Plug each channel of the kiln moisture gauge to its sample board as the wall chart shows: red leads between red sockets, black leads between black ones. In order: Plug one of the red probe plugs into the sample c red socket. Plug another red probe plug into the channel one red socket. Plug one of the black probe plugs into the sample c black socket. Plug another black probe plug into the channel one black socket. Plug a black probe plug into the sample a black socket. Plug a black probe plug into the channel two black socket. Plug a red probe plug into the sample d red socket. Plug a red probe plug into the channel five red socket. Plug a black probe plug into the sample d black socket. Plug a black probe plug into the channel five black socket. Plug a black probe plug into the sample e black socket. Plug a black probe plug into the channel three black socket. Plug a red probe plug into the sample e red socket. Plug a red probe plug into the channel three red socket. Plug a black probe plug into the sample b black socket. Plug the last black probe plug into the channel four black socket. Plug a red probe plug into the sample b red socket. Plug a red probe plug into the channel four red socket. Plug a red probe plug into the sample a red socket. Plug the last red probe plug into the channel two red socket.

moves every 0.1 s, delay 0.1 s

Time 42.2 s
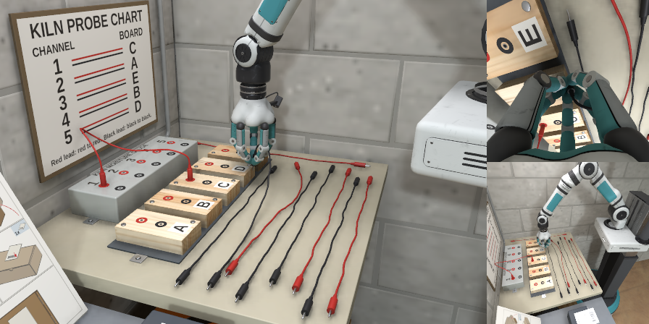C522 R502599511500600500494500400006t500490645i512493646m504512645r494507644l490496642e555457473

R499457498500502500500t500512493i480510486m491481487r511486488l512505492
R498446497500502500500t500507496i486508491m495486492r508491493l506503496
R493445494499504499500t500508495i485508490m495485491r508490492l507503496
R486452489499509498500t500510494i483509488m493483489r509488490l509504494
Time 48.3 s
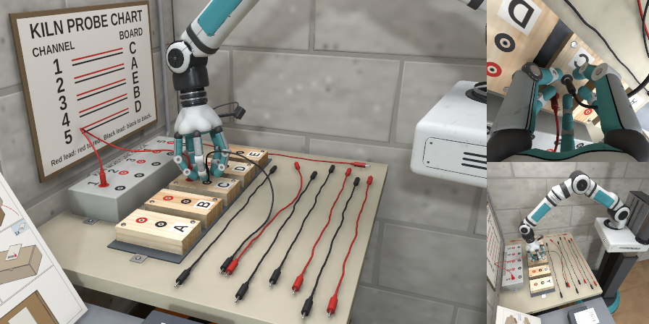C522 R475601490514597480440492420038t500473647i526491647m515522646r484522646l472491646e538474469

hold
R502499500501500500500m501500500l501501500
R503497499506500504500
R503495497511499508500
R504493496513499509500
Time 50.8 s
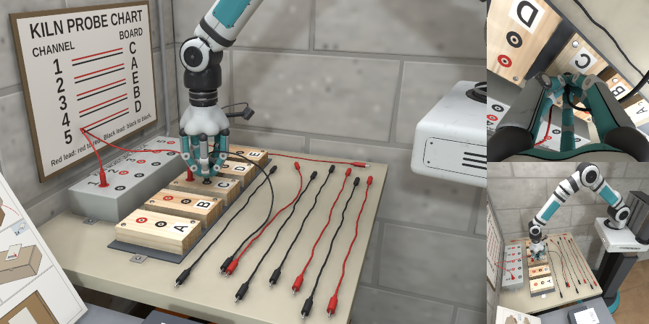C522 R476599489500600500441501419010t500487647i512496648m508510648r492511647l488496648e543464462

Rt500524485i468511475m481475477r517477478l532510476
Rt500529478i461512464m477468465r522470467l539512464
hold
Rl538511465
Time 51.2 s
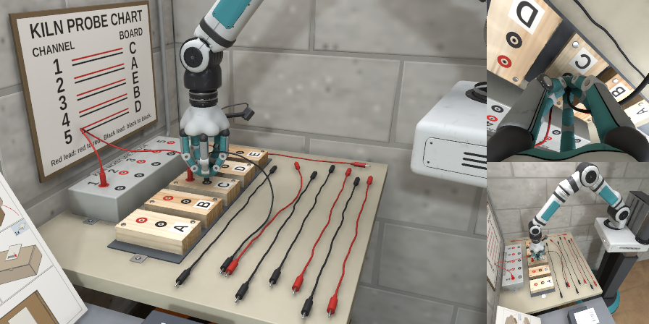C522 R476599489501600500441501419006t500491646i509497647m507509646r493510646l490497647e543464462

Ri463512465m477469466
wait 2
R501499500
R501501500
R501502500
R501504500
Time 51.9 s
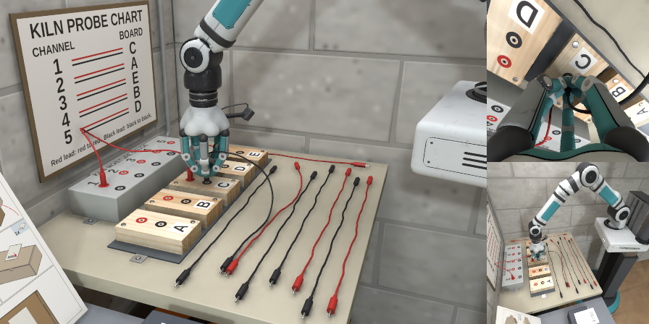C522 R476599489500600501441501419006t500491646i509498647m506509646r493510646l490497647e542464462

R501506500
R501508500
R501510500499500501500
R502511500
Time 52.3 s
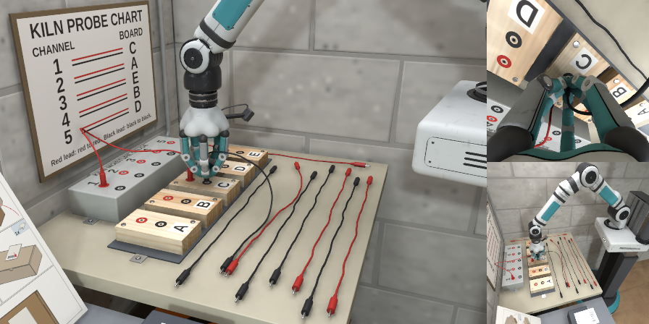C522 R476599490500600501441500419005t500491646i509498646m506509646r493510646l490497647e542464462

R502512499
R501513499
R501512499
R501513499
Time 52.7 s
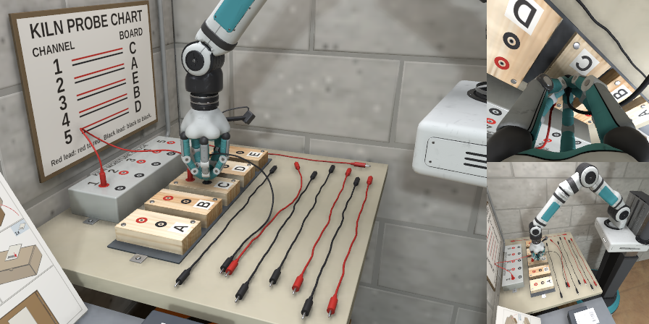C522 R476601490499600500441500419005t500491646i509498646m507509646r493509645l490497647e542465463

R501514499
hold
R499500501500500500500
R500500500
R500501500500500500500
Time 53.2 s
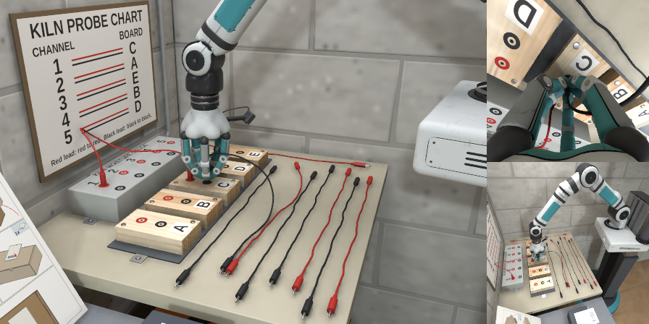C522 R476600490500600500441500419005t500491646i509498646m507509646r493509645l490497647e542465463

hold
hold
hold
R501499500500500500500
hold
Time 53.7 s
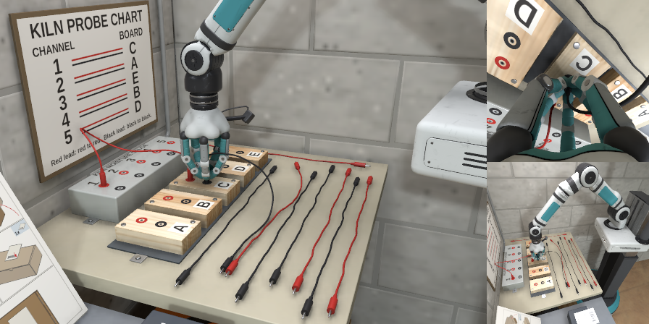C522 R476600490500600500441500419005t500491646i509498646m507509646r493509646l490497647e542465463

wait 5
Ri464512465m476469466
Rt500527479i464511465l537512465
Rt500516490i478507484m485481484r513482485l523508484
Rt500501499i499501499m497498499r502498499l502501499
Rt500499500i502500500m498500500r500501500l499500500
Rt500499499i502500499m498500499
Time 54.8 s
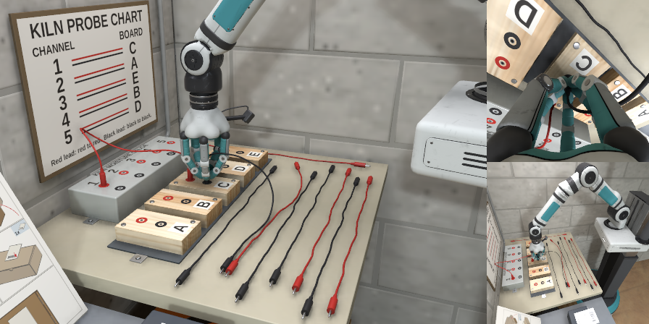C522 R476600490500600500441500419008t500489647i511497647m507510647r493511646l488497647e542464463

Rt500499499i501500499m499500499r500500499l500500499
Ri501500499r500500499l500500499
Rt500497500i504499500m501503499r498503500l496499500
R502499500t500492500i509497500m504507499r494508500l491497499
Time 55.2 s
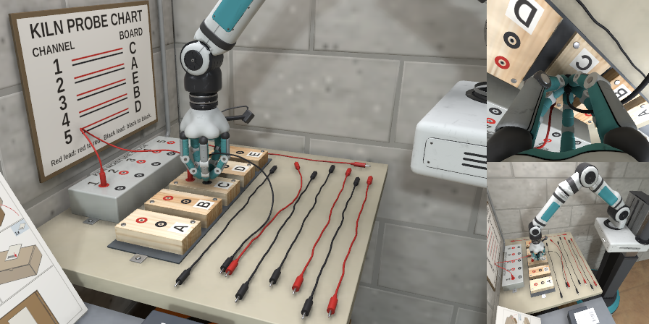C522 R476600490500600500441500419011t500487646i513496646m508511647r492511646l487496647e542465463

Rt500489500i511496500m508511498r493510500l489496499
Rt500491500m506508500r494508501l491497500
Rr497504501l495498501
Ri501499501r499500501
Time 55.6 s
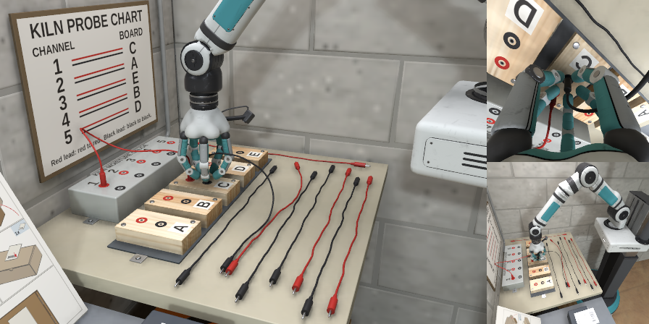C522 R476600489500600500441500419032t500477646i522493646m513519645r486520646l478493646e542464462

Rm501500501r500499500
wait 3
R501498501
R501496500
R501487500
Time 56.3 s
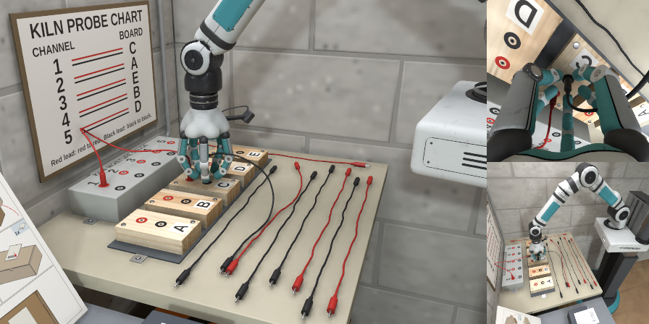C522 R476600490500600500441500419034t500475646i524492647m515520647r485520646l476492647e542464462

R501473500
R501459500
R501447500
R501440500
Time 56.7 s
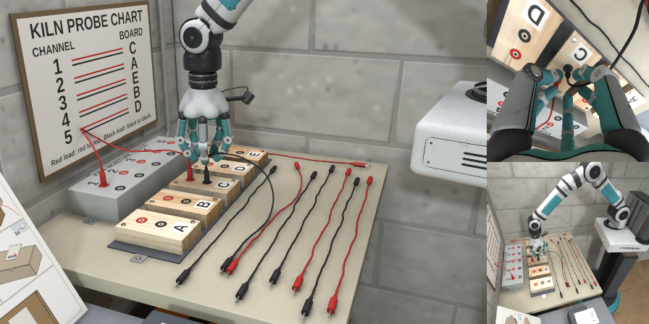C522 R476587489500600500441500419034t500475646i524492647m515520647r485520646l476492647e547459461

R502437500
R502443497499503500500
R503455490499508500500
R505471480500516499500
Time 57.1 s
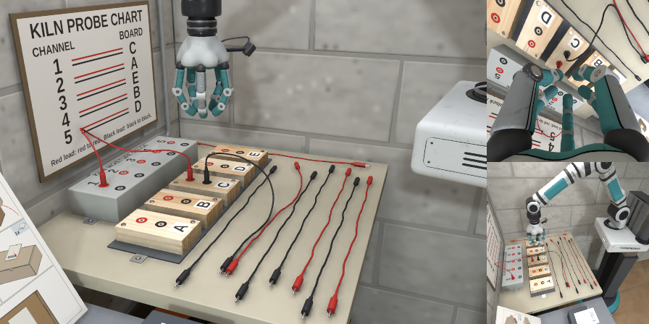C522 R476561488499600500438499421034t500475646i524492647m515520647r485520646l476492647e558448456

R508488469500524499500
R510501461500530500500
R510506458500533500500
R510510457499534500500
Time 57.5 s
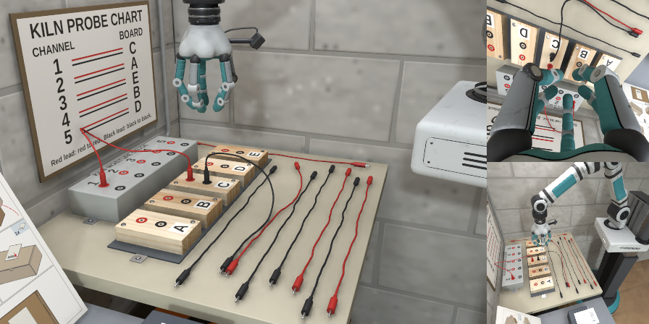C522 R479558471500600501410500456034t500475646i524492647m515520647r485520646l476492647e564442448

R510516457499534500500
R511520457500534500500
R511524457500534500500
R510528458499534501500
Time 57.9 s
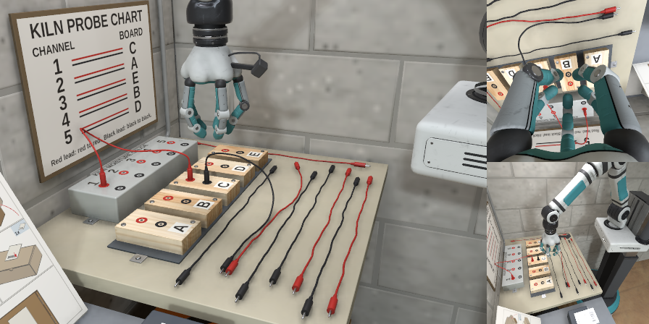C522 R483567452500600501400500506034t500475646i524492647m515520647r485520646l476492647e564442441

R510534459499533501500
R510539460499531500500
R509544462500530500500
R508545466500528501500
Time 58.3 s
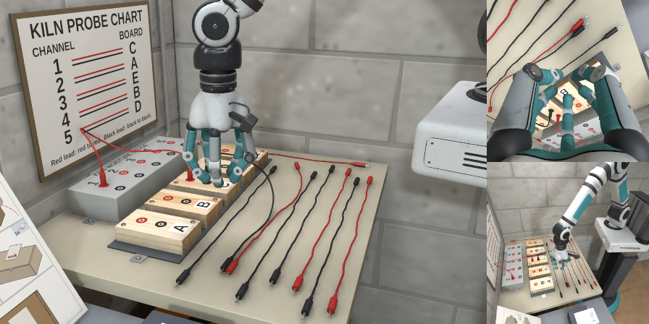C522 R486582436500600501412500547034t500475646i524492647m515520647r485520646l476492647e559445437

R508543472499523501500
R506535480499516501500
R504522489499509500500
R502511496
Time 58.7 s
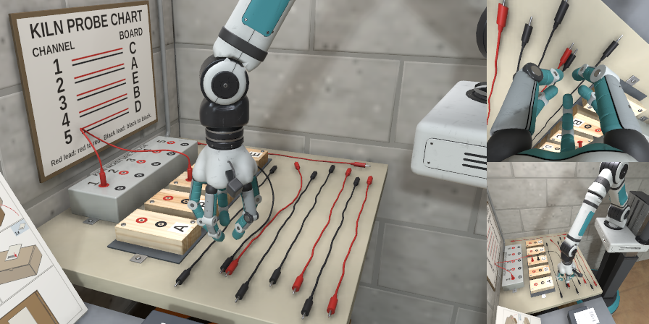C522 R489600425500600501431500572034t500475646i524492647m515520647r485520646l476492647e547454430

R502504500500501501500
hold
R501498500
hold
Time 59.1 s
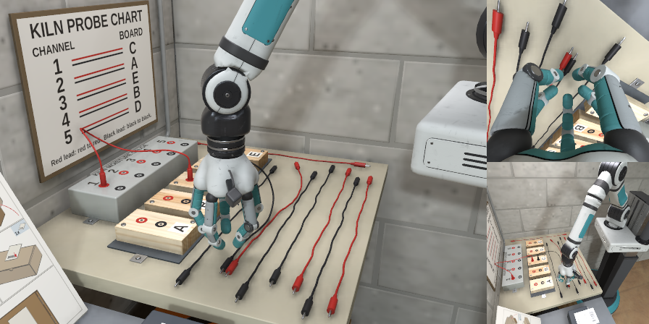C522 R489601424500600501431499573034t500475646i524492647m515520647r485520646l476492647e547454430

R502499503501499499500
R505499508504497498500
R508500512507495496500
R510503515509493495500
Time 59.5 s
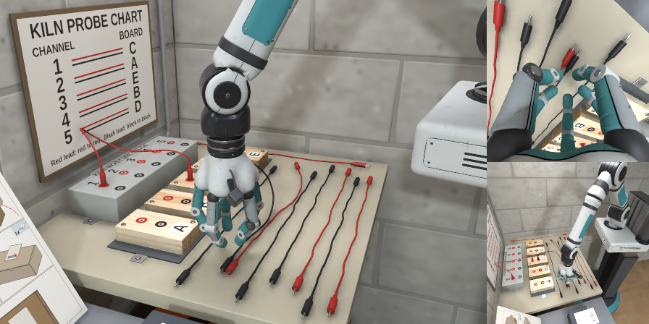C522 R490601427502600505429498570034t500475646i524492647m515520647r485520646l476492647e547454430

R509505515509494496500
R506506510506496498500
R504507504503498499500
R502509501
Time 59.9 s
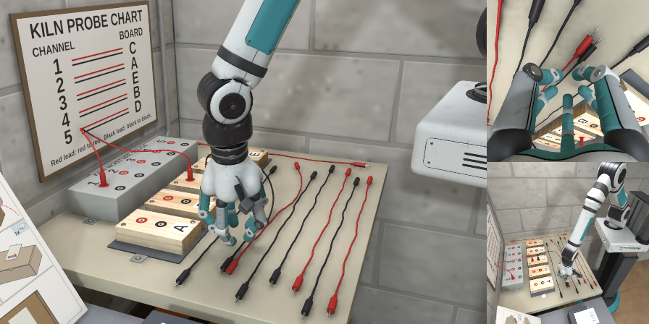C522 R493604432507599516424495564034t500475646i524492647m515520647r485520646l476492647e544457429

R501511500
R501511500
R502508501
R503505504
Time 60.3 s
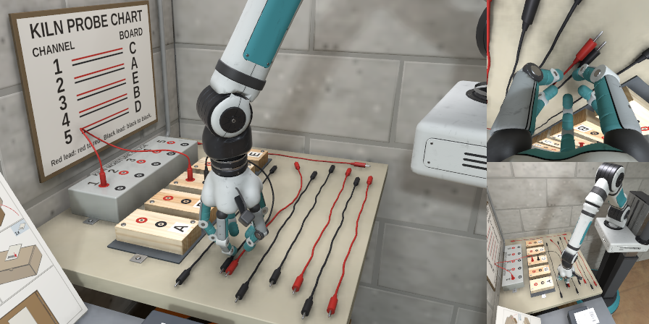C522 R493609432507598516424495564034t500475646i523492647m515520647r485520646l476492647e541460429

R504503507
R506501511
R507500514i501500499
R507500515
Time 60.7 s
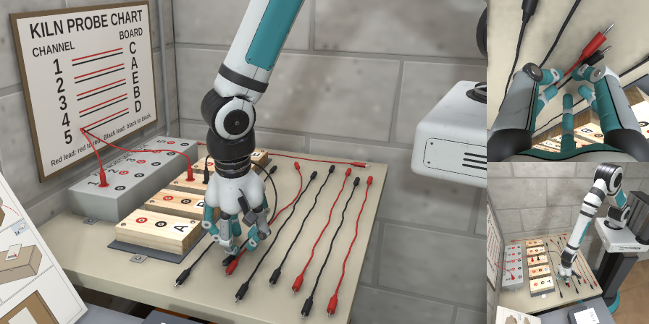C522 R495610436507599516423495564034t500475646i523492647m515520647r485520646l476492647e541460430

R506497512
R505490508
R503484505498500501500
R502480503494500502500
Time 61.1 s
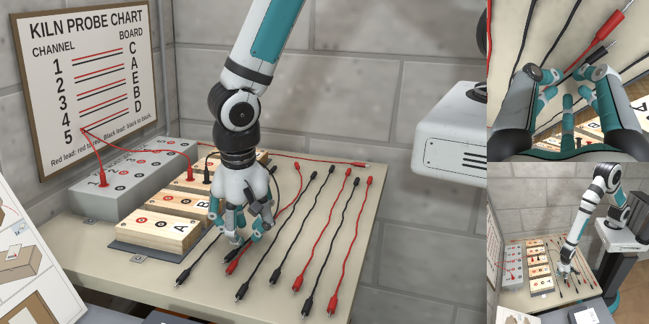C522 R497608440506599515423495564034t500475646i524492646m515520647r485520646l476492647e543458433

R502480502491500503500
R502482501490501504500i500500501
R501486501491501504500
hold
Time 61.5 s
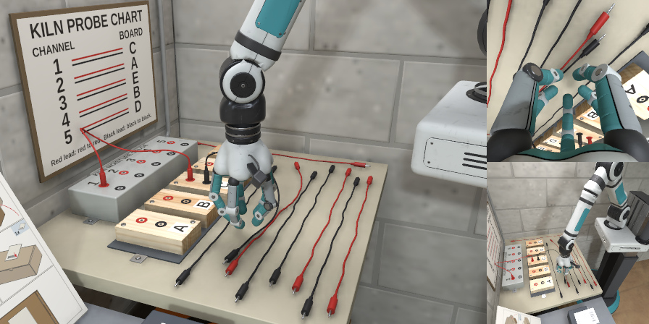C522 R497600440501600502424499565034t500475646i524492647m515520647r485520646l476492647e550451437

hold
hold
R502499500
R500498498500501500500
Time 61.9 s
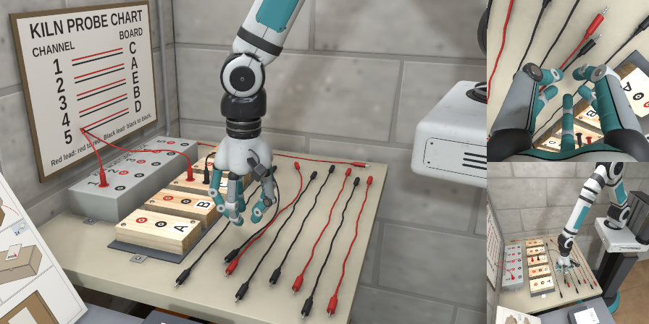C522 R496599440500600500424500565034t500475646i524492647m515520647r485520646l476492647e551450438

R496498492500505500500
R492499485500509500500
R489500480500512500500
R489502480500511501500
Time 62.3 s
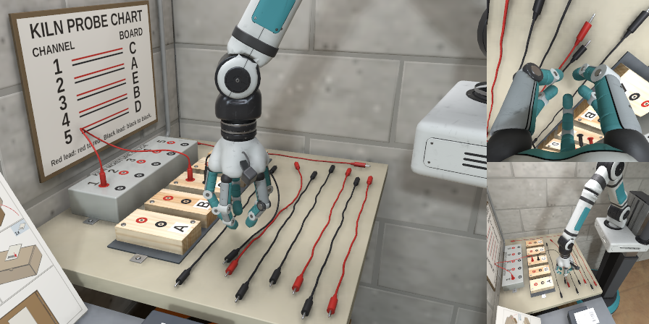C522 R494599436500600500431500572034t500475646i524492647m515520647r485520646l476492647e550451437

R493503487500507501500
R498503495499503500500
R501501499499501500500
hold
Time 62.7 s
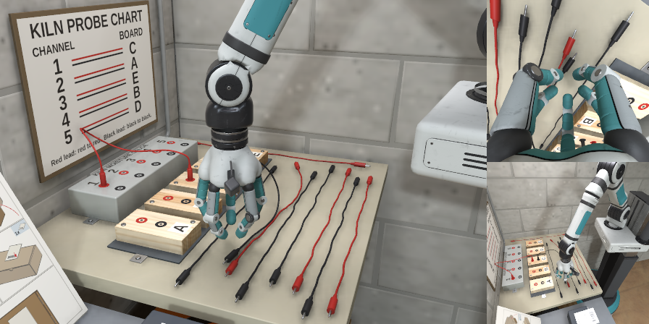C522 R491600431500600500438501578034t500475646i524492647m515520647r485520646l476492647e548453434

hold
R501504498
R501509496
R501514494
